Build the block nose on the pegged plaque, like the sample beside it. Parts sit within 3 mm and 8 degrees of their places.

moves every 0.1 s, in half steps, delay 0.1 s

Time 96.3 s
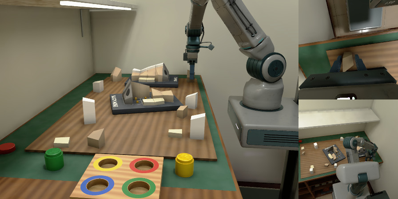C517 R556577582500600500483500401042e559473506

R500500500500500500460
R500500500500500500460
R500500500500500500460
hold
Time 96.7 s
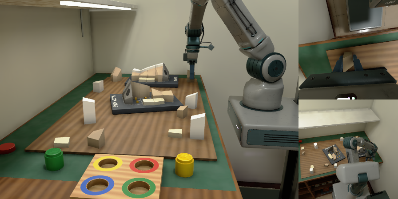C517 R556577582499600500483500401029e559473506

R500498500
R500488500
R499478497
R490472481500498500500
R479472460500494500500
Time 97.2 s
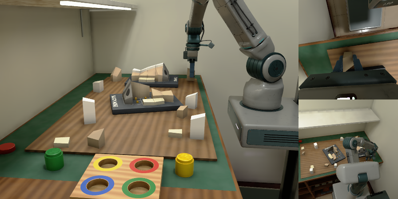C517 R555573580499600500484500401029e561472503

R466472439500492500500
R459472423500492500500
R454472411500490500500e533500415
R450472402500490500500e535506412
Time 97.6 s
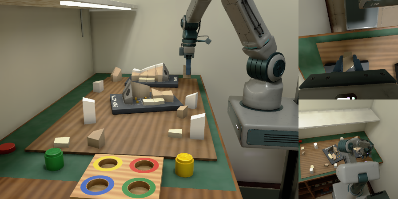C517 R547567565499600500490500400029e568471488

R445474395500490500500e537512411
R443476391499488502500e540514415
R440476387499486502500e540518422
R439476386498486499500e539520428
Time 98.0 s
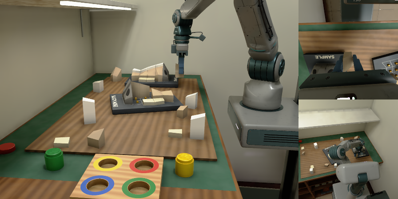C517 R535562542499600500499500400029e576474469

R437478385498488499500
R437480385499488502500
R439484386499488502500
R439486389500488500500
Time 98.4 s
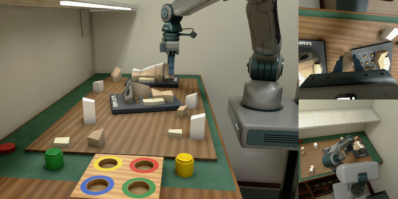C517 R522557517499600500508500400029e583479456

R438488395500488500500
R441492402500488500500
R445498411497490501500
R448504422497492501500
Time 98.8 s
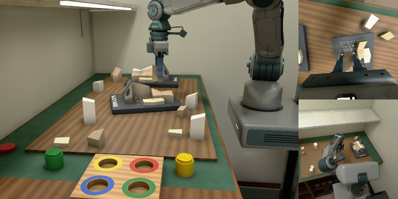C517 R510555496499600500516500401029e584484450

R455508437498492499500
R462512453500494500500
R477508475
hold
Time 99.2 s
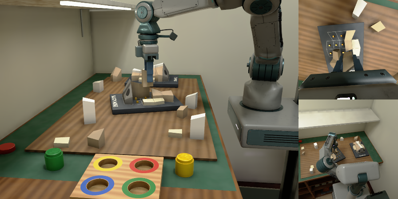C517 R502557486500600500520500402029e581487448

hold
hold
R500512500498498499500
R500526500
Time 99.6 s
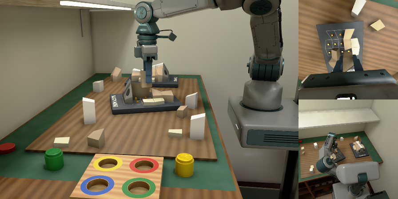C517 R502558486499600500521500402029e581487448

R500548500497500501500
R503560499e487522486
R503550499
R501532498
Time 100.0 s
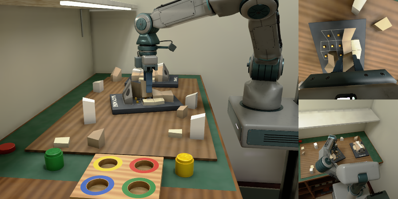C517 R502569485499600498521499402029e578491446

R503518499
R500514500
hold
hold
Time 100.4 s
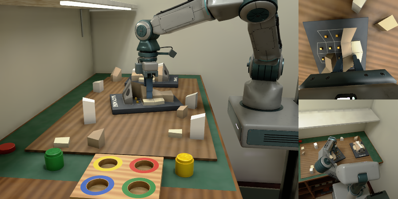C517 R502572485499600498521499402029e578492445

R500502500500500500519
hold
hold
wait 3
R500460500
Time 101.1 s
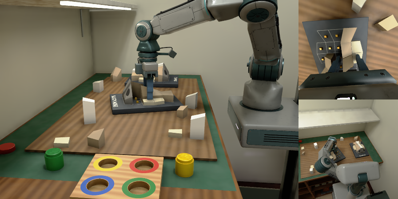C517 R502572485499600498521499402048e578492445

R503424499500498500500
R513418485500488500500
R524434466503478499500
R537452440503466499500e565478491
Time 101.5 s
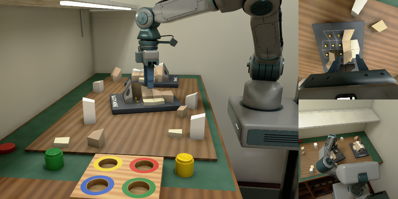C517 R504559483499600498526499403048e585485447

R547468423502458501500e571482488
R551486407500452500500e576484488
R554498395501448498500
R556508387501444498500
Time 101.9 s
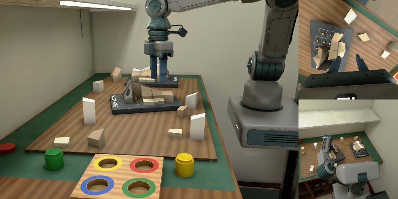C517 R514553466499600500555500416048e601482445

R558514383500442500500
R559518386500444500500
R556520387500446500500
R550522393498450499500e540510491
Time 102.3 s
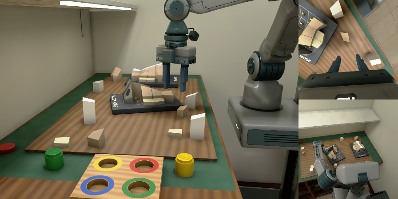C517 R526556442499600500584501445048e614481444

R545520401498454499500
R538518418499462497500
R530514436500470500500
R517508466500482500500
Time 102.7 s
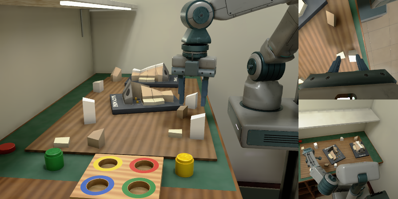C517 R535560422500600500597500474048e619483442

hold
R499500502498500499500
hold
R500504500
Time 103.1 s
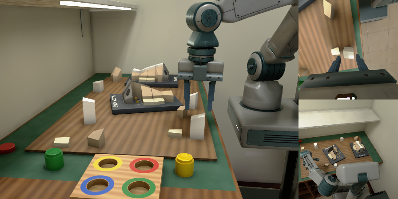C517 R537561419500600500598500480048e620483442

R499526502
R501552503498500499500
R500566500
R500562500e494524478
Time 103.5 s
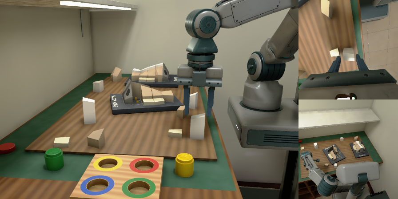C517 R537568419500600499598500479048e618486440

R500546500
R502530501
hold
R500502500
